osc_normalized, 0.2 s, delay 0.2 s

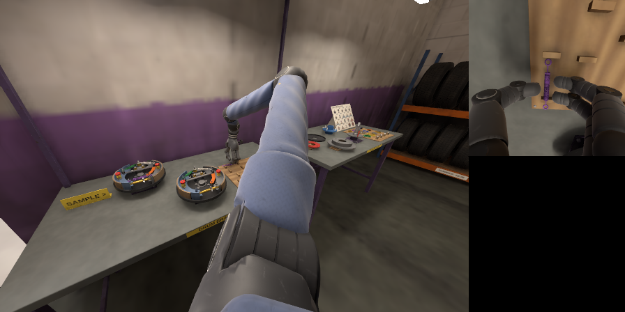R 335 -1039 30, 6 7 -100, -70 71 0, 20, tips 0 -22 158, 15 20 160, -15 20 160. Base. Head -76 27. Camera 74 -100 578, 22 -86 -46, -97 -24 0

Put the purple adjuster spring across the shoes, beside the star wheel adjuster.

[0.000, 0.000, -0.049, 0.000, 0.000, 0.000, 0.75, 0.000, 0.000, 0.000, 0.000, 0.000, 0.000, 0.000, 0.000, 0.000, 0.000, 0.000, 0.000, 0.000, 0.000]
